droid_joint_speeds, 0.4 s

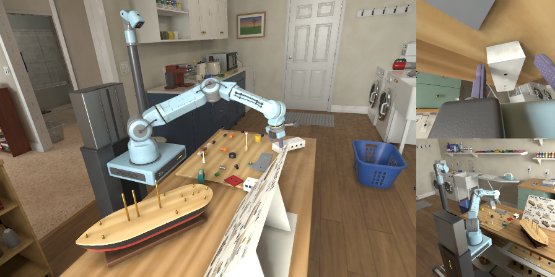R joints -43 66 -55 66 44 76 99, 708 249 897, 17 18 -97, -71 70 0, 72. Torso joints 506. Base. Camera 840 -836 1390, -40 83 -39, 91 41 -6

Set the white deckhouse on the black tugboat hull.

[-0.01, 0.04, 0.03, 0.02, 0.06, -0.07, 0.01, 0.00, 0.000, 0.000, 0.000, 0.000]
